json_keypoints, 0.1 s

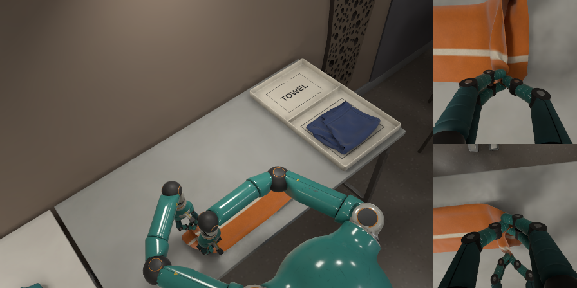R 414 190 881, 10 0 -100, 0 100 0, 0, tips 0 -1 142, 12 1 144, -12 7 146. L 543 198 864, -19 -9 -98, -2 100 -9, 0, tips 0 4 143, 12 -7 145, -12 -4 144. Base. Camera -245 495 2367, 55 -32 -77, -57 -82 -7
{"right": {"points": [402.6, 189.9, 1000.1, 414.3, 179.9, 880.7, 414.3, 199.9, 880.7], "thumb": [0.0, -1.2, 142.2], "index": [11.5, 1.5, 144.3], "middle": [-11.5, 7.2, 146.4]}, "left": {"points": [565.9, 208.2, 981.4, 543.0, 207.8, 863.2, 543.3, 187.9, 864.9], "thumb": [0.0, 4.1, 142.6], "index": [11.5, -6.7, 145.2], "middle": [-11.5, -3.8, 144.4]}, "base": [0.0, 0.0, 0.000]}

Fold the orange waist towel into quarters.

{"right": {"points": [401.5, 196.8, 995.0, 413.2, 186.9, 875.6, 413.2, 206.9, 875.6], "thumb": [0.0, 4.9, 139.2], "index": [11.5, -2.2, 142.8], "middle": [-11.5, -2.8, 142.2]}, "left": {"points": [563.9, 221.1, 967.2, 542.8, 217.4, 848.7, 543.2, 197.5, 851.0], "thumb": [0.0, -1.6, 139.7], "index": [11.5, 0.2, 142.2], "middle": [-11.5, -0.6, 142.5]}, "base": [0.1, 0.0, 0.000]}
